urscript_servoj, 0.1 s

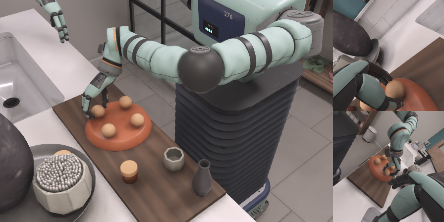R joints 103 88 -90 93 -63 85 88, 481 -299 196, 0 0 -100, 7 100 0, 81, tips 13 -10 103, 18 89 104, 3 90 105. L joints 102 22 -86 93 92 -107 143, 503 -59 66, 1 0 -100, -97 -23 -1, 39, tips 13 -14 105, 17 -65 105, 4 -66 105. Torso joints 228. Base. Camera 771 604 696, -45 -58 -68, -79 61 0
servoj([1.8041, 1.5410, -1.5720, 1.6196, -1.1066, 1.4801, 1.5300]) # right
rq_move(0) # right
set_thumb([0.013, -0.010, 0.103]) # right
set_index([0.018, 0.089, 0.104]) # right
set_middle([0.003, 0.090, 0.105]) # right
servoj([1.7774, 0.3902, -1.4951, 1.6288, 1.6026, -1.8690, 2.4974]) # left
rq_move(132) # left
set_thumb([0.013, -0.014, 0.105]) # left
set_index([0.017, -0.065, 0.105]) # left
set_middle([0.004, -0.066, 0.105]) # left
set_torso([0.228])
set_base([0.000, 0.000, 0.0000])

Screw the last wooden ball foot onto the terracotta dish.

servoj([1.7769, 0.3920, -1.4953, 1.6301, 1.6037, -1.8694, 2.4971]) # left
rq_move(166) # left
set_thumb([0.013, -0.018, 0.105]) # left
set_index([0.017, -0.060, 0.105]) # left
set_middle([0.004, -0.056, 0.105]) # left
set_base([0.000, 0.000, 0.0001])
